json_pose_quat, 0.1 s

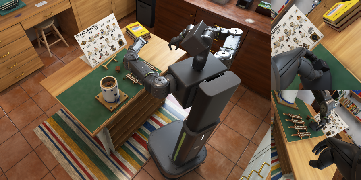R 499 -200 163, 0 0 -100, 65 76 0, 23, tips 12 21 105, 20 57 106, 5 58 106, -8 34 55, -18 33 49. L 682 68 85, -1 0 -100, -95 -30 1, 24, tips 13 -20 104, 20 -57 106, 5 -58 105, -8 -33 51, -18 -33 46. Base. Camera -466 580 1226, 55 -24 -80, -45 -89 -3
{"right": {"position": [0.499, -0.200, 0.163], "rotation": [0.001, 0.344, 0.939, 0.001], "gripper": 0.023, "thumb": [0.012, 0.021, 0.105], "index": [0.020, 0.057, 0.106], "middle": [0.005, 0.058, 0.106], "ring": [-0.008, 0.034, 0.055], "little": [-0.018, 0.033, 0.049]}, "left": {"position": [0.682, 0.068, 0.085], "rotation": [0.003, 0.807, -0.591, -0.006], "gripper": 0.024, "thumb": [0.013, -0.020, 0.104], "index": [0.020, -0.057, 0.106], "middle": [0.005, -0.058, 0.105], "ring": [-0.008, -0.033, 0.051], "little": [-0.018, -0.033, 0.046]}, "base": [0.000, 0.000, 0.000]}

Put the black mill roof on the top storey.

{"right": {"position": [0.499, -0.200, 0.164], "thumb": [0.012, 0.022, 0.105], "little": [-0.018, 0.033, 0.050]}, "left": {"position": [0.669, 0.082, 0.127], "rotation": [0.028, 0.751, -0.658, -0.042], "gripper": 0.009, "thumb": [0.017, -0.052, 0.091], "index": [0.018, -0.039, 0.100], "middle": [0.005, -0.043, 0.098], "ring": [-0.008, -0.033, 0.049], "little": [-0.018, -0.034, 0.044]}}
